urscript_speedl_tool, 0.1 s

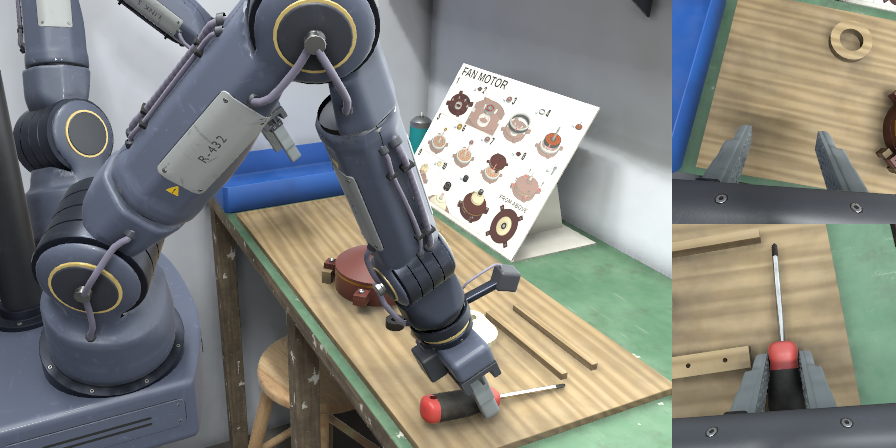R 173 538 690, 42 90 15, 34 0 -94, 27. L -94 388 1207, 44 87 23, 48 -1 -88, 58. Base. Camera 568, 0 41 91, 100 0 0

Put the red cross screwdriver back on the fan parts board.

speedl(in_tool([-0.007, -0.001, 0.005, 0.00, 0.00, 0.00]), a=5) # right
rq_move(254) # right
speedl(in_tool([-0.045, -0.090, 0.121, 0.14, -0.12, -0.14]), a=5) # left
rq_move(120) # left
set_base([0.000, 0.000, 0.00])
